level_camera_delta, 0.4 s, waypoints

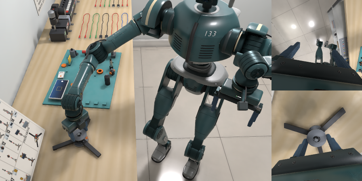R -258 966 677, 0 100 -1, 65 1 76, 64. L 312 653 532, 0 100 0, -85 0 53, 110. Base. Camera 1025, 0 71 70, 100 0 0

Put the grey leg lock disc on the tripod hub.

R500511500500500500490 B500500500
